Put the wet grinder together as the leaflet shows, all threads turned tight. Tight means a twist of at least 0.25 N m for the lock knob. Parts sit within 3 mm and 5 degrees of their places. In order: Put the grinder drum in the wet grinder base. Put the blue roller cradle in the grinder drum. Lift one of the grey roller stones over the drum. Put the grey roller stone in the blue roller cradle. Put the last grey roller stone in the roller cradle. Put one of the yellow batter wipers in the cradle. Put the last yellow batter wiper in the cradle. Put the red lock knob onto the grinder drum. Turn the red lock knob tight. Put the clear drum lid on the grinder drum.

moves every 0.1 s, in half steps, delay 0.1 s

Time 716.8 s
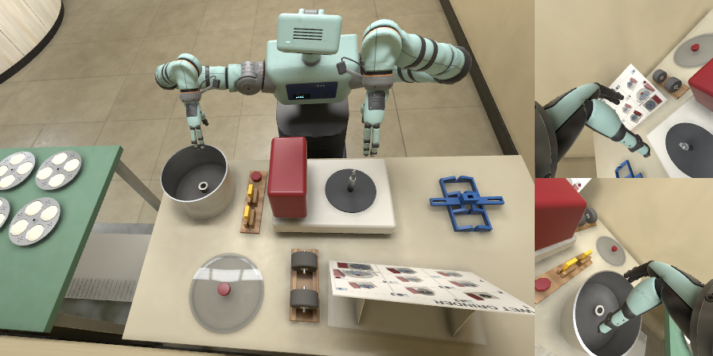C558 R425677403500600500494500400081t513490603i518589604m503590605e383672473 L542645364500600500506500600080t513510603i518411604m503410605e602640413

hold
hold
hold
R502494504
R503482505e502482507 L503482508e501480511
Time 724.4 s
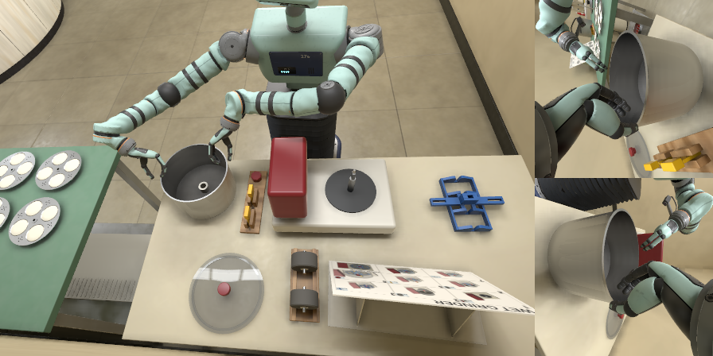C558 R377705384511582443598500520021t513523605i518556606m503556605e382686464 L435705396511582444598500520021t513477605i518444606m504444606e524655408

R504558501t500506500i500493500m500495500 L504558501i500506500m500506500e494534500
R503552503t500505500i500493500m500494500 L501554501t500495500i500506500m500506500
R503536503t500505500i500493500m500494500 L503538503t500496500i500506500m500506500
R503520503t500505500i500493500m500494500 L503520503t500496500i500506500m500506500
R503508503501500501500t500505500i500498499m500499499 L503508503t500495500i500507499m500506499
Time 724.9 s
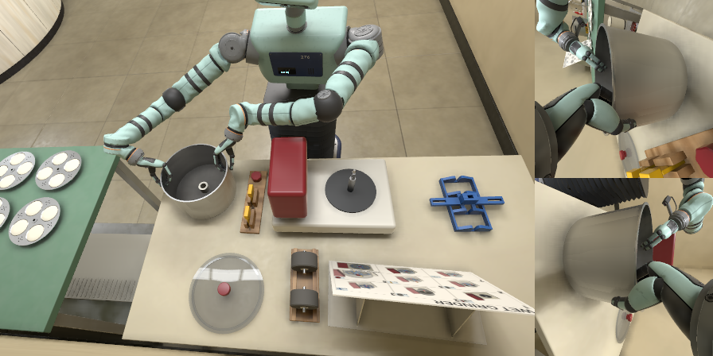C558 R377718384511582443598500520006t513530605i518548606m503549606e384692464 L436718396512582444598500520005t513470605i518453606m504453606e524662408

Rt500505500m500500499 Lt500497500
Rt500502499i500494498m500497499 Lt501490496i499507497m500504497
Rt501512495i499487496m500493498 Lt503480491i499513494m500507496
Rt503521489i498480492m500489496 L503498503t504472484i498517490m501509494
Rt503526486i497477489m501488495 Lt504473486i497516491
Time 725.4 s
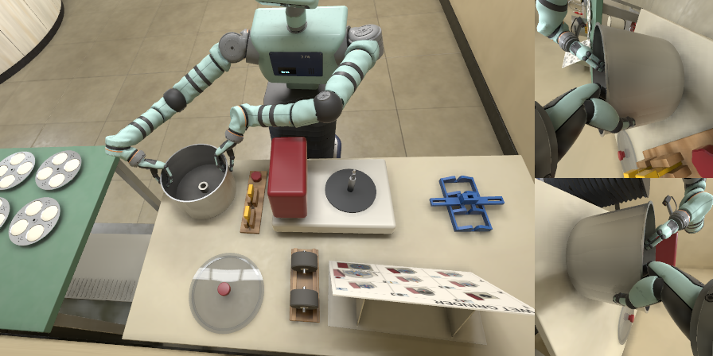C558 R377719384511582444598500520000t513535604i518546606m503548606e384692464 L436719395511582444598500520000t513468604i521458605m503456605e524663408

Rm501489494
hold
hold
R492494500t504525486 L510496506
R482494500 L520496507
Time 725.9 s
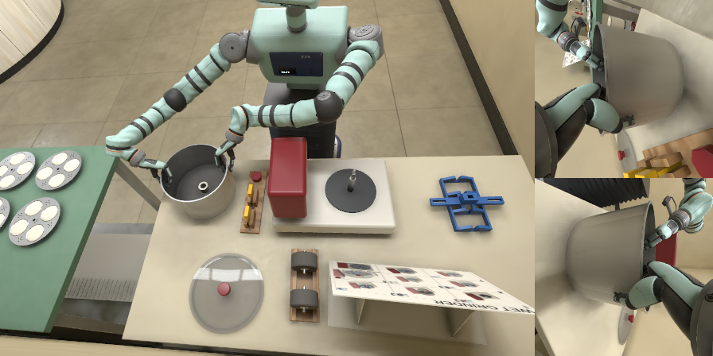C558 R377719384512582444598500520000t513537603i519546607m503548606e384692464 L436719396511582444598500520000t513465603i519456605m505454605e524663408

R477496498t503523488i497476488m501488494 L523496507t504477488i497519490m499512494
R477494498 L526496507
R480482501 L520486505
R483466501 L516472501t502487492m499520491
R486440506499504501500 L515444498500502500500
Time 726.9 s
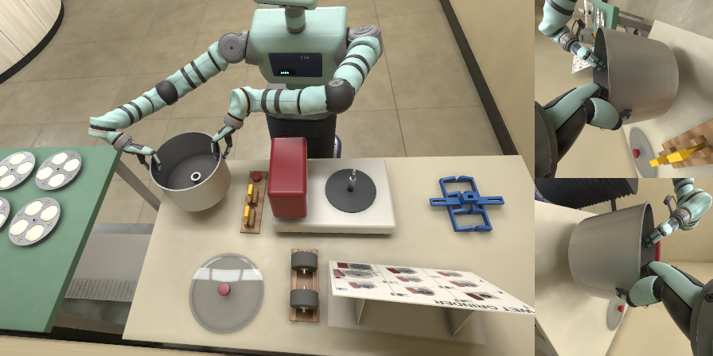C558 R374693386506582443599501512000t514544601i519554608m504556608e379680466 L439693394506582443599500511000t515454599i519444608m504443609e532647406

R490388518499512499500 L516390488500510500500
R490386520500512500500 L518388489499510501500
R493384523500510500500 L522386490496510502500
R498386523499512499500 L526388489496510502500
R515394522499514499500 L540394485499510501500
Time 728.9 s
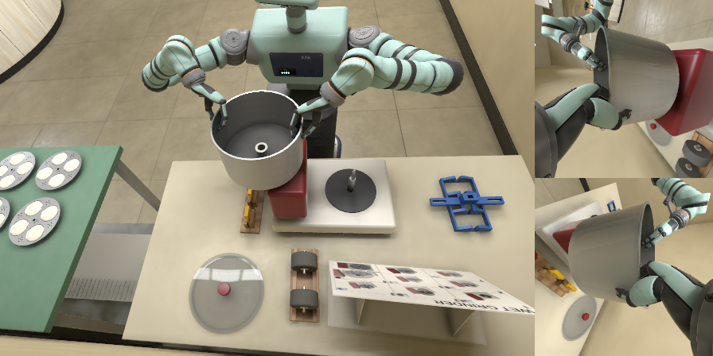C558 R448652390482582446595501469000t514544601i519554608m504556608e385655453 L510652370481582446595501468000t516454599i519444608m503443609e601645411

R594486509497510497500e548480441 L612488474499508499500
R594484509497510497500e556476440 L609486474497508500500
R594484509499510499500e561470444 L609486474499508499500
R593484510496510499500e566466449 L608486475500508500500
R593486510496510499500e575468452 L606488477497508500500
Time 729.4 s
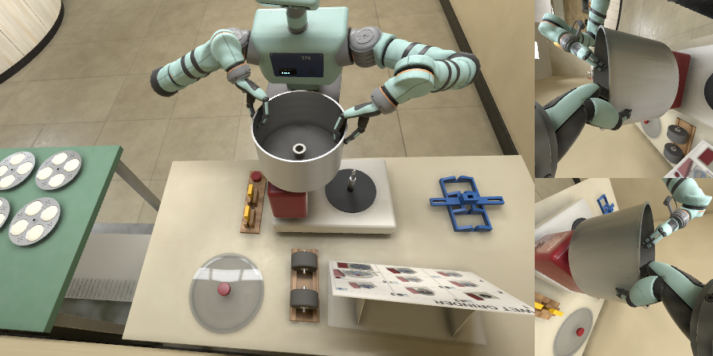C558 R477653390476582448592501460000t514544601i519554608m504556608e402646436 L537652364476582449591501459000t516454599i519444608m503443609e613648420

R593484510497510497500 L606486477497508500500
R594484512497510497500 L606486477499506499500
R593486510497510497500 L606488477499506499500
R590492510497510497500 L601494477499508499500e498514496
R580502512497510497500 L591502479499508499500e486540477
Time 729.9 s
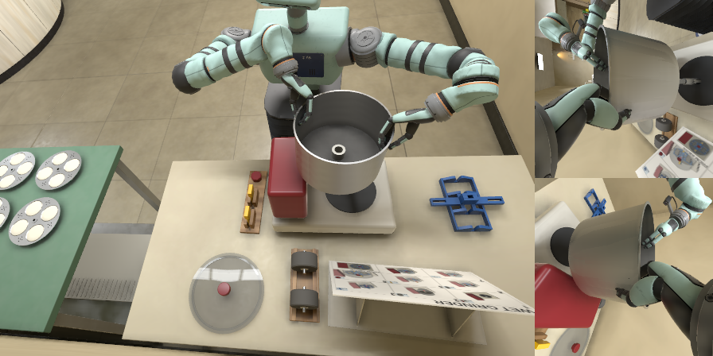C558 R508653389470582452586502449000t514544601i519554608m504556608e428636426 L564653357470582451586501449000t516454599i519444608m503443609e618650424

R550522516497508497500 L561524482499508499500e486544477
R519538517497506497500 L532542488499506499500e495534490
R498534517497506497500 L514534494e498526496
R490520518 L508520497499500499500e495516493
R490504518 L511504502499500499500
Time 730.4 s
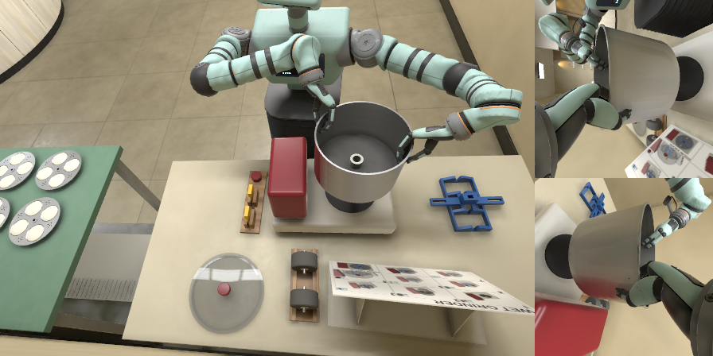C558 R514665390468582453583501445000t514544601i519554608m504556608e436639423 L569664354467582453583501444000t516454599i519444608m503443609e617660422

L513492504
L514488502
hold
hold
R491494519 L513496506
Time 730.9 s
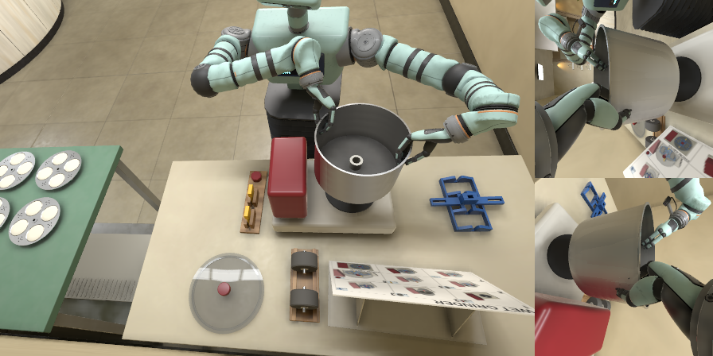C558 R515665391468582453583501445000t514544601i519554608m504556608e436639423 L569665354467582453583501444000t516454599i519444608m503443609e618660422

R494504524 L516506512
R494514522 L518516510
R493522517 L514522505
R490528515 L511528499
R488528513e490534494 L511528499
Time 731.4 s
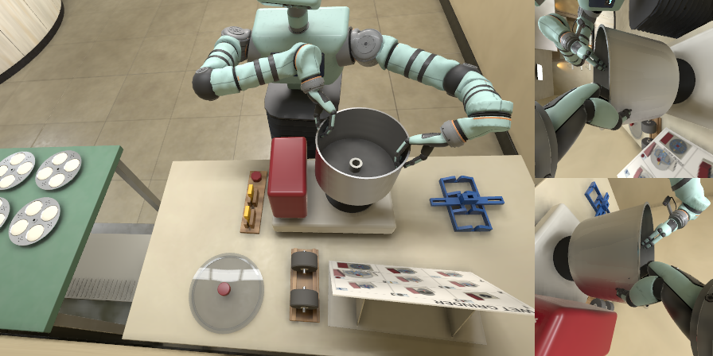C558 R516673392468582453583501445000t514544601i519554608m504556608e436643422 L570673356467582453583501444000t516454599i519444608m503443609e620664425

R489524512 L510524501
R488522513 L511522502
R490522515 L511522502
R491524513 L513524501
R489530512t502515490 L511532499
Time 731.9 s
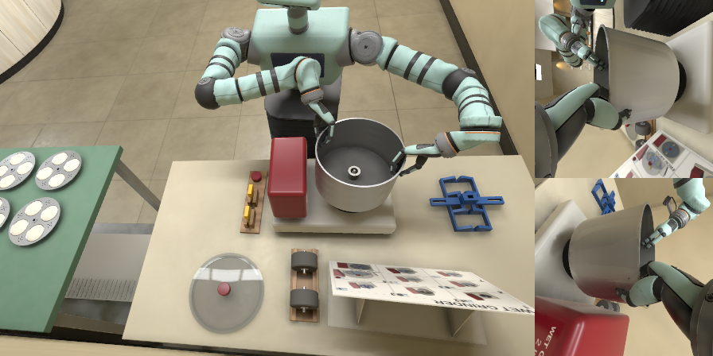C558 R516685392468582453583501445000t514544601i519554608m504556608e436651421 L570685356467582453583501444000t516454599i519444608m503443609e622670427

R488538513 L510536501
R490538515 L510538501
R490534515 L510536501
R490528515 L511528502
R490520515 L511520502
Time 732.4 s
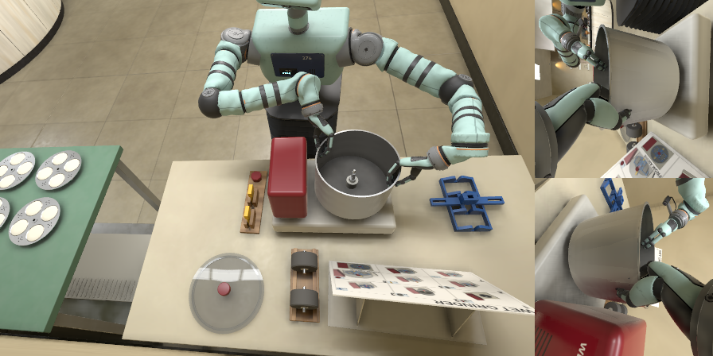C558 R515696392468582453583501444000t514545600i519554608m504556608e436659420 L570697356467582453583501444000t515454599i519444608m503443609e622677429

R490512515 L510512501
R490508515 L510508501
L513506501
Li497530487
hold
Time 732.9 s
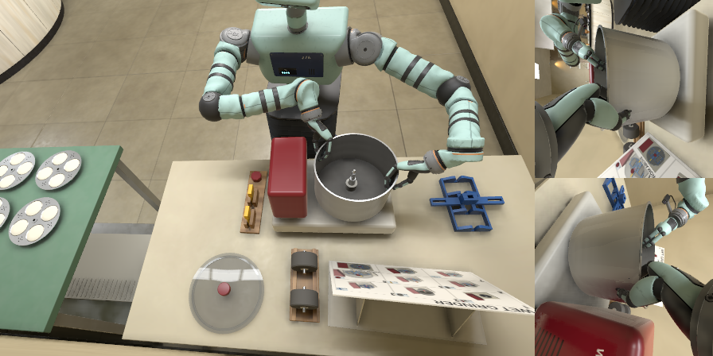C558 R515699391468583453583500444000t513545600i518554608m504556608e436662420 L569699356468582453583502445000t514454599i518445608m503444609e622678429

hold
R501496511t501508496i499483495m500489496 L509500505t501494497i499516495m501512496
R507496507t501500500i500499500m500499500 L502500510t501500500i501500500m500501500
R514494502t501500500i500502500m500502500 L495498512t501500500i500498500m500498500
R518486498t501501499i500503500m500503500 L489490512t501500499i500497500m500497500
R511458497t501502498i500504500m500504500 L491460508i499496500m500496500
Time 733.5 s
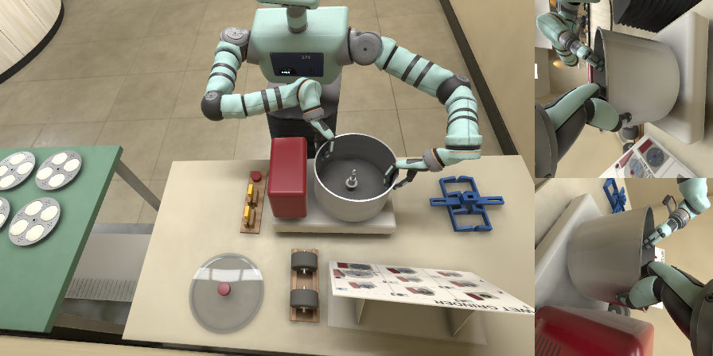C558 R518699391468582453583501445007t513535604i518553608m503556608e438662420 L568699357468582453584501445005t513461602i519444608m503443609e623678430

R501426499t501506497i500508500m500504500 L493430505t501498498i500496500m500496500e498462490
R487406502501502499500t499498498i499506498m500505499 L493418505500492500500t499509500i499494498m500495498
R469404507504502496500t499495499i500506498m500501498 L495422503501482499500t499521502i500492498m500493497
R436434512508502494500t499490501i500503498m500497498 L499444499505474497500t499528503i500489498m501490497
R405466517512504492500t500492502i500500499m500495499e406498524 L500466492505468497500t499520502i500492499m501493498
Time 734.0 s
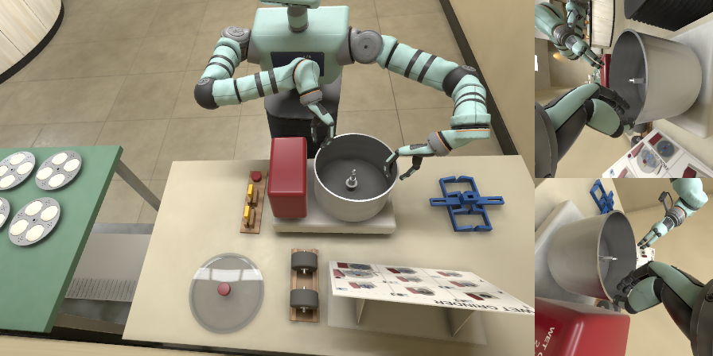C558 R508678392471585457583500444018t513528603i518559606m503559606e431649422 L568681357477584451591500459037t513483604i518433606m503433606e624668429

R391482518512504492500i500498499m500496499e396512533 L502482480505464497500t500511501
R388484518511504494500t500497501i500497499e395510543 L507492474507464498500i500499500
R389484519511504494500 L511498470507464498500
R392484519511504494500 L514500469507464498500i500501500
R391484518512504492500 L514498472506466500500
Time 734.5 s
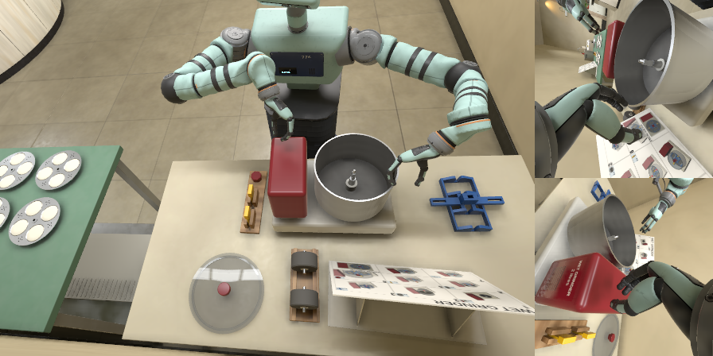C558 R478675397476591467581499441019t513524604i518556605m503556605e402652435 L572681348496588453600501492046t513490604i518431605m504431605e623665428

R388484518512504492500 L514500472506466500500
R389486516511504494500 L515500471506464500500
R390486515511504494500 L515498474506466500500
R390486515512504492500e443506591 L514498481506474500500
R395486513511504494500e457502585 L511498488503480500500
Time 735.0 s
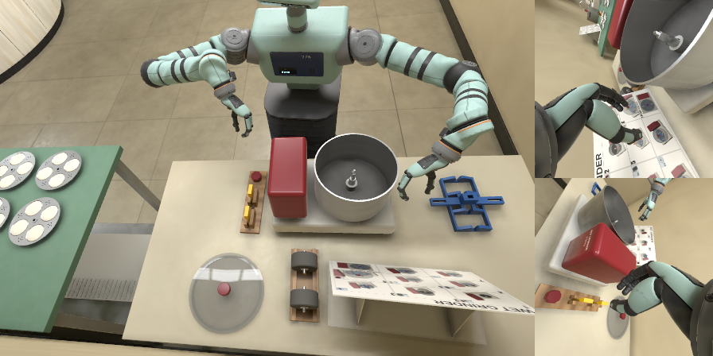C558 R451672401482595476579499439019t513524604i518556605m503556605e380653460 L576682341508591459598500520046t513490604i518432605m504431605e621663426

R413488511510504495500e471500565 L505496494
R438490509
R466494505504502498500 L500498503500498500500
hold
hold
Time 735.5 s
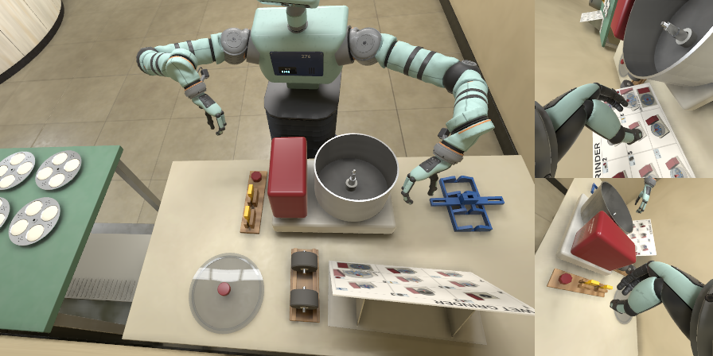C558 R437670402485597481578500438019t513524604i518556605m503556605e376652472 L577682340510591459597500525046t513490604i518432605m504431605e621663426

hold
hold
hold
R497498503 L497496503
L496496504
hold
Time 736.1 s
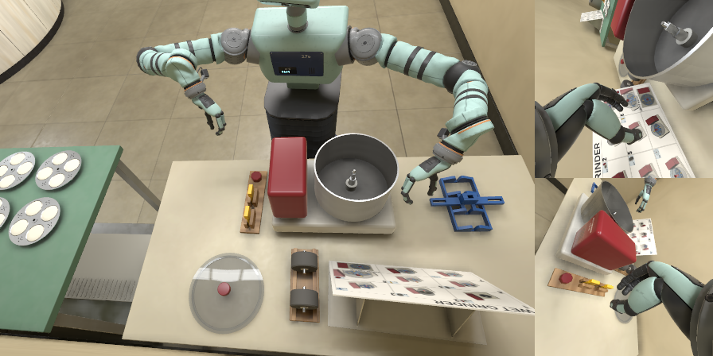C558 R437671402485597481578500437019t513524604i518556605m503556605e376652472 L576682341510591459597500525046t513490604i518432605m504431605e621663426

hold
hold
B501498503
B503494514
B507488529
R496500502 B510482543
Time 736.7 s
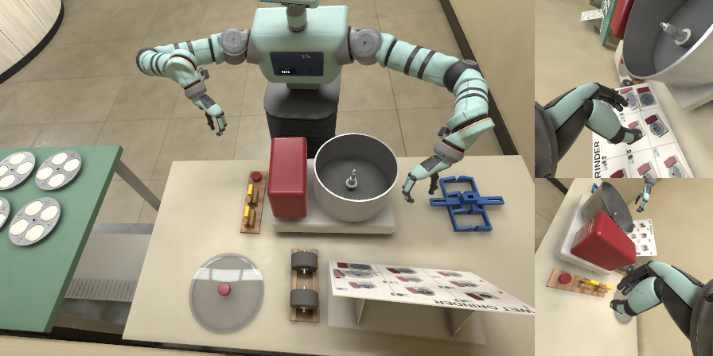C558 R440670398486597480581500441019t513524604i518556605m503556605e375652465 L582682343512591460596500529046t513490604i518432605m504431605e622663430

B513478554
B516474562
B517472568
B518472570
B517473567
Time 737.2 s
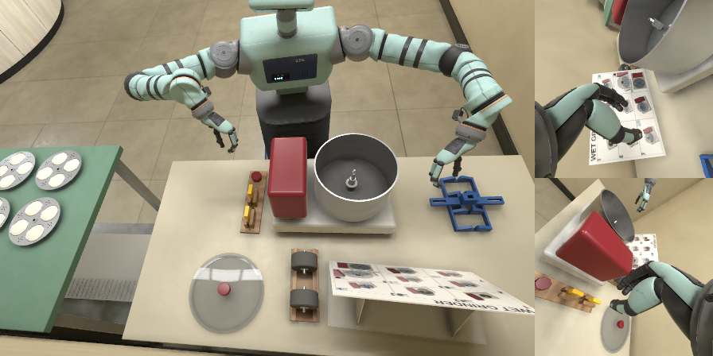C558 R451671380490597478592500460019t513524604i518556605m503556605e374652427 L601682356521591463587500549046t513490604i518432605m504431605e623663453

B515475561
B513478552
B510483541
B506489527
B503495511
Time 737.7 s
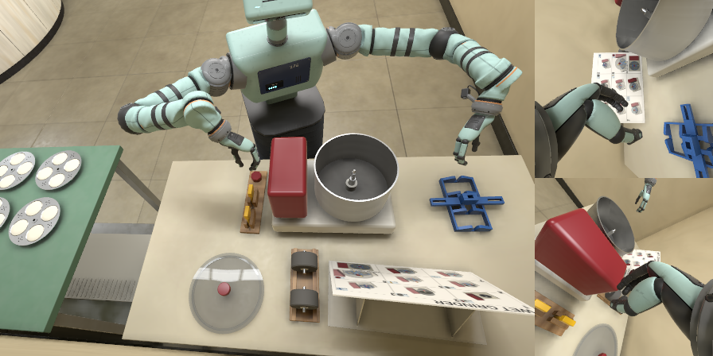C558 R465671365495597477598500479019t513524604i518556605m503556605e380652399 L617682372528591468576500565046t513490604i518432605m504431605e620663469

hold
hold
hold
hold
hold
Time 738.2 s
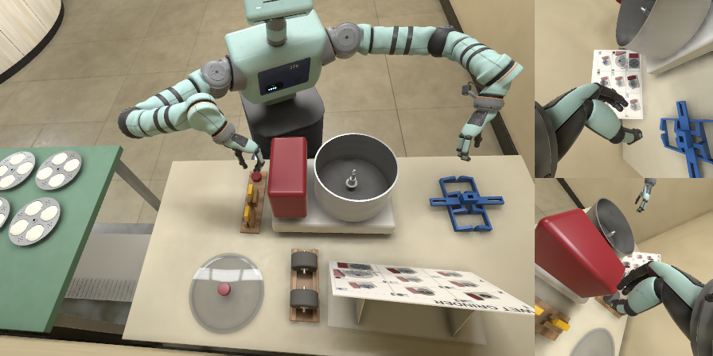C558 R466671364495597476598500480019t513524604i518556605m503556605e380652399 L618682373528591468575500566046t513490604i518432605m504431605e619663469

hold
hold
L508516497501490501500
L518534489503478503500
L523546486504470504500
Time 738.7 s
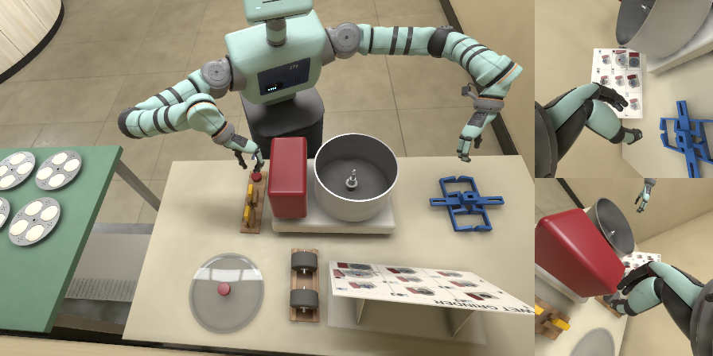C558 R466671364495597476598500480019t513524604i518556605m503556605e380652399 L620685372529591471571500570046t513490604i518432605m504431605e619664468

L526552483503466505500
L526554483503466505500
L527552484503466505500
L527552484503464505500
L526552486503464505500
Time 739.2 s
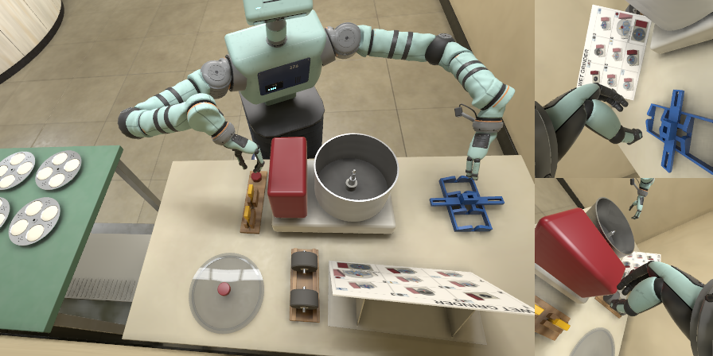C558 R466671364495597476598500480019t513524604i518556605m503556605e380652399 L627700367530594484545500589046t513490604i518432605m504431605e618669465

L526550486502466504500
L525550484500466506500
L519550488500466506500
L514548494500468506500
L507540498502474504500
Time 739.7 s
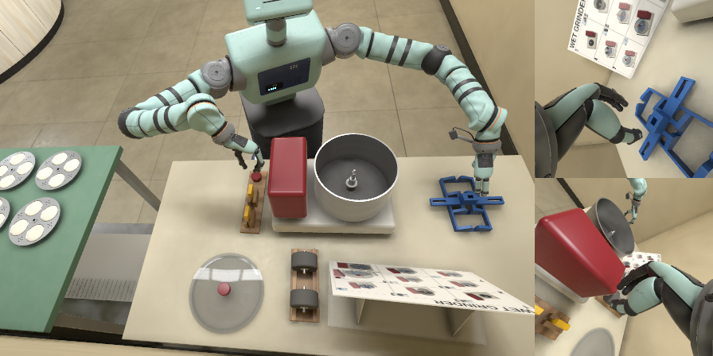C558 R466671364495597476598500480019t513524604i518556605m503556605e380652399 L634717363527596497511500599046t513490604i518432605m504431605e616675460

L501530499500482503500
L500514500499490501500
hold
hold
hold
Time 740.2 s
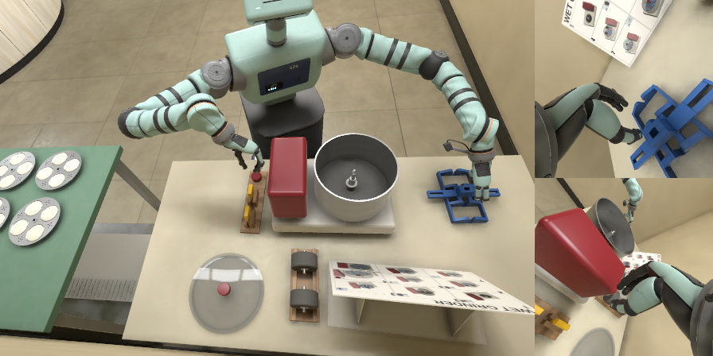C558 R466671364495597476598500480019t513524604i518556605m503556605e380652399 L635721363525597499502500600046t513490604i518432605m504431605e615677459

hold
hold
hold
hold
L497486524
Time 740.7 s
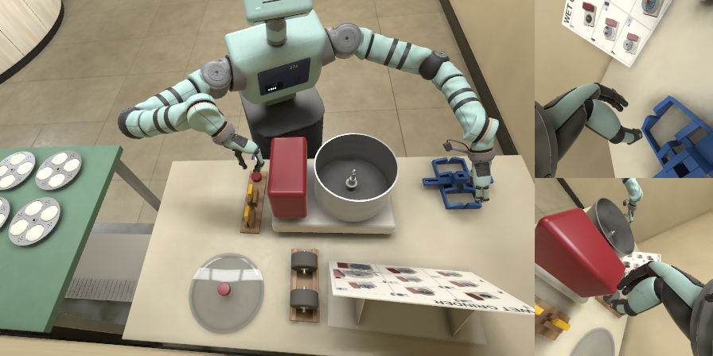C558 R466671364495597476598500480019t513524604i518556605m503556605e380652399 L635721363526597499503500600046t513490604i518432605m504431605e615677459

L497476548
L496476561
L495486563
L498506541
L499524516
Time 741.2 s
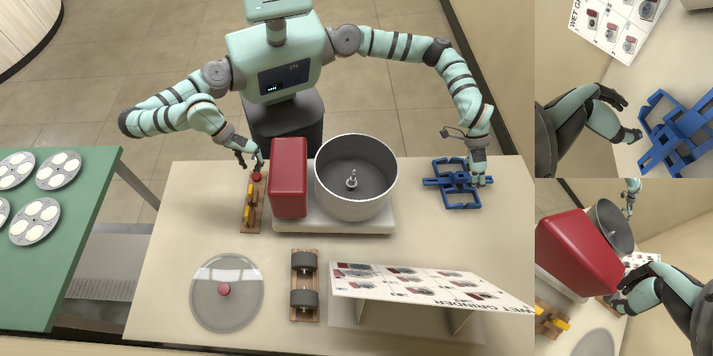C558 R466670365495597476598500480019t513524604i518556605m503556605e380652399 L634718375526597499502501600046t513490604i518432605m504431605e620672473

L499518501
L499504501
hold
hold
hold
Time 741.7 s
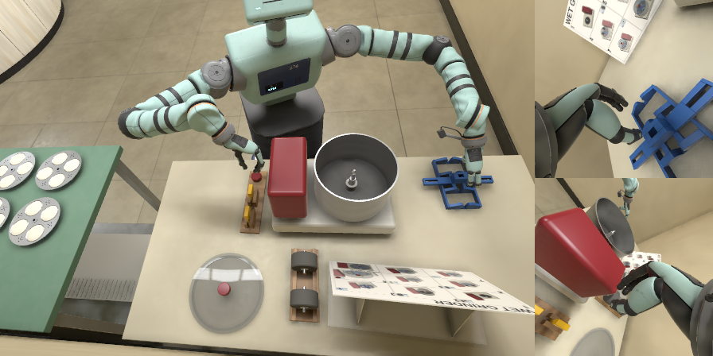C558 R466671364495597476598500480019t513524604i518556605m503556605e380652399 L634721376526597499503500600046t513490604i518432605m504431605e620673473

hold
L500498500
hold
hold
hold
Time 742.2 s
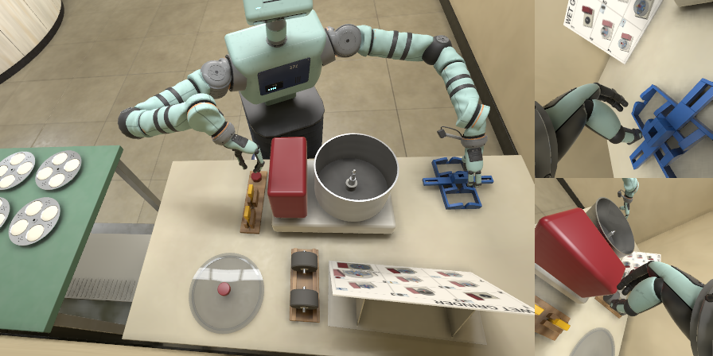C558 R466671364495597476598500480019t513524604i518556605m503556605e380652399 L634722376525597499503500600046t513490604i518432605m504431605e620673473

L499496516
L500496530
L499496531
L499496526
L498496514501500499500
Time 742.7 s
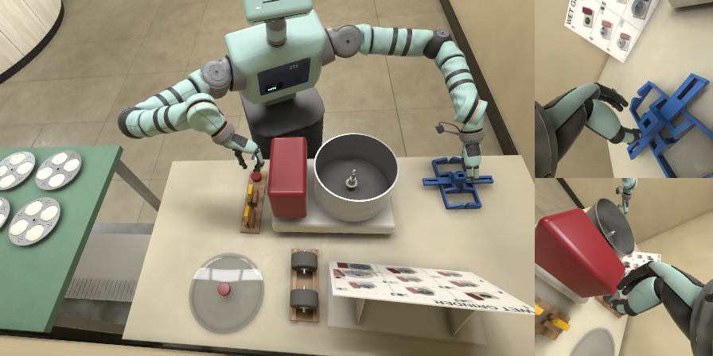C558 R466671364495597476598500480019t513524604i518556605m503556605e380652399 L634721382526597499502500600046t513490604i518432605m504431605e621670478

hold
L499496501500500500500
hold
L499500504t500497500i500503500m500503500
L500518503t500495500i500505500m500505500
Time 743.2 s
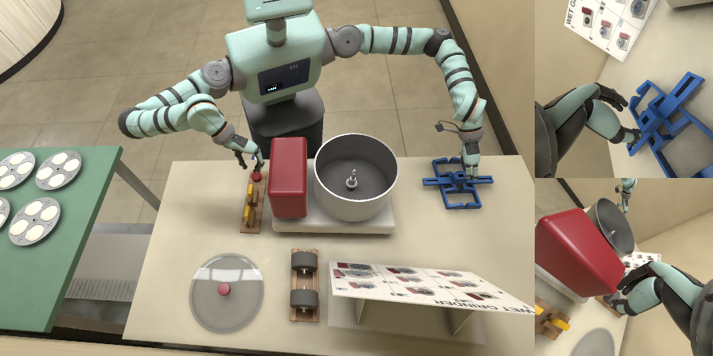C558 R466671364495597476598500480019t513524604i518556605m503556605e380652399 L634722382526597499502500600043t513489604i518433605m504432605e621670479

L499536501t500495500i500505500
L499542501t500496500i500505500m500505500
L499540501t500496500i500505500m500505500
L499530501i500505500m500505500
L499518501t499496500i500505500m500505500
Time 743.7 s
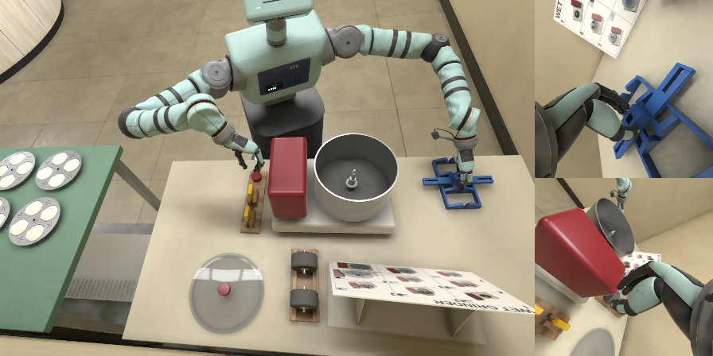C558 R466671364495597476598500480019t513524604i518556605m503556605e380652399 L634732382526597500503500600031t513483604i518440605m504439605e620676478

L497508503i500505500m500505500
Lt500496500i500505500m500505500
Lt500496500i500505500m500505500
Lt500501500i500501500m499500500
Lt501492498i499506498m500502499
Lt502482495i499511496m500505498
Lt502475492i499515495m500508497
Lt502477492
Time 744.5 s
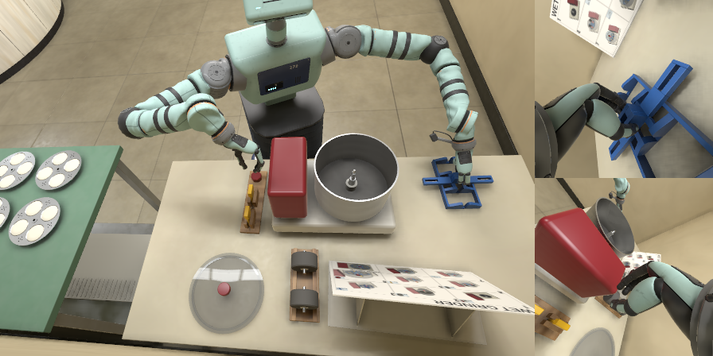C558 R466671364495597476598500480019t513524604i518556605m503556605e380652399 L634734382526597499502500600021t513479604i517446605m503445605e620677478

L499490501t502476492i499516494m500508497
L497462500500506500500t502477492
L491430498500514500500
L475410491500522500500
L458402484500530500500
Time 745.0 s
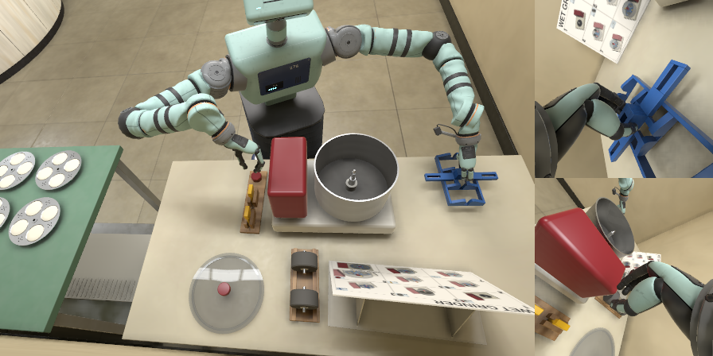C558 R466671364495597476598500480019t513524604i518556605m503556605e380652399 L632722381526597497512500599020t513478604i516446605m503445605e621671478

L451404480500534500500
L448404478500534500500
L448404478499532501500
L445404478499534501500
L444404479500534500500
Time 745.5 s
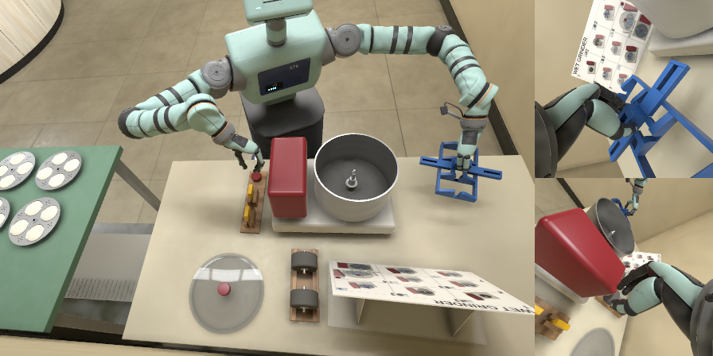C558 R466671364495597476598500480019t513524604i518556605m503556605e380652399 L618697374524596489543500590020t513478604i516446605m503445605e620664472

L442408481500534500500
L435412482500536500500
L428418484500536500500
L424428489500536500500
L419436492500536500500
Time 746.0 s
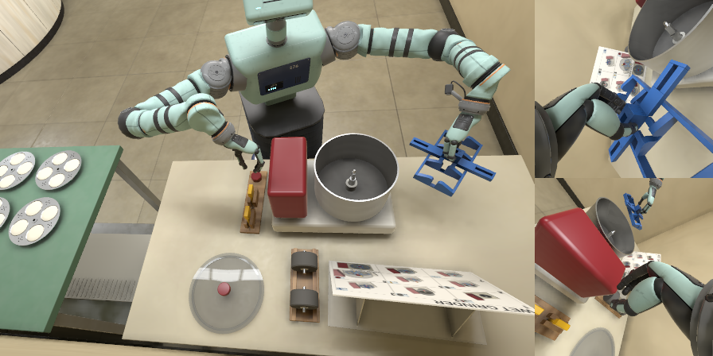C558 R466671364495597476598500480019t513524604i518556605m503556605e380652399 L600675369519596482571500571020t513478604i516446605m503445605e616659459

L413446498499536501500t501477492
L408454501499536501500
L404464506500536500500
L400474507501536501500
L397484510501536501500
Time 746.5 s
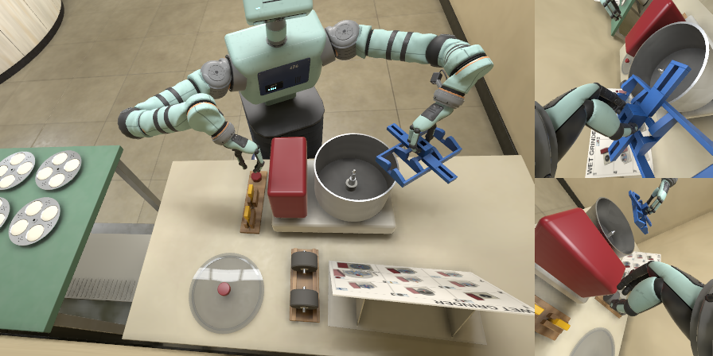C558 R466671364495597476598500480019t513524604i518556605m503556605e380652399 L571664369510597476592500539020t512478604i516446605m503445605e611656447

L396492514500534500500
L395496516500534500500
L400502516500534503500
L419522513500534503500
L438542509500532500500
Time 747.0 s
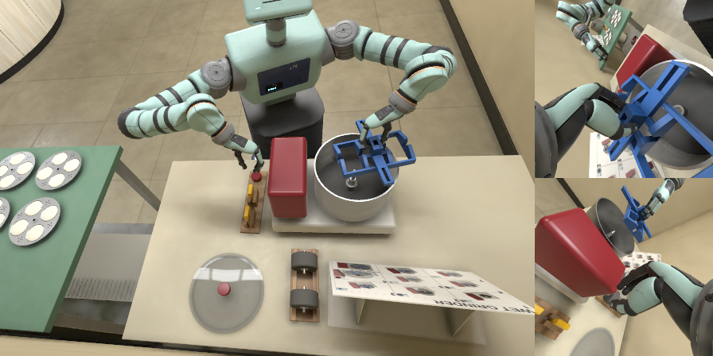C558 R466671364495597476598500480019t513524604i518556605m503556605e380652399 L546666372503597474600500510020t512478604i516446605m503445605e603658436

L465548506500526500500
L488544505499518501500
L499524504499510501500
L500504506t500477492
hold
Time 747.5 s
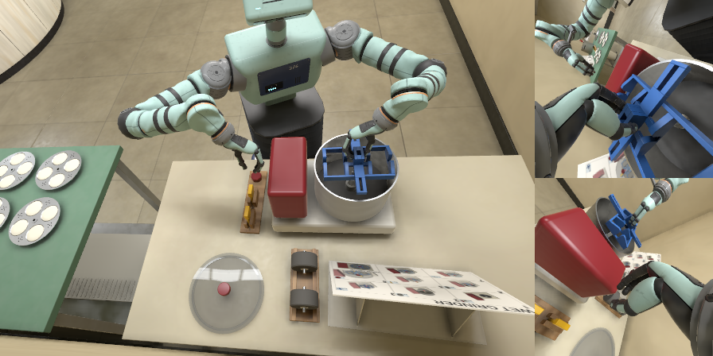C558 R466671364495597476598500480019t513524604i518556605m503556605e380652399 L541675373499596474600500495020t511478604i516446605m503445605e601665434

hold
L502506504501500499500
L503518508501502499500
L502528507
L500534506
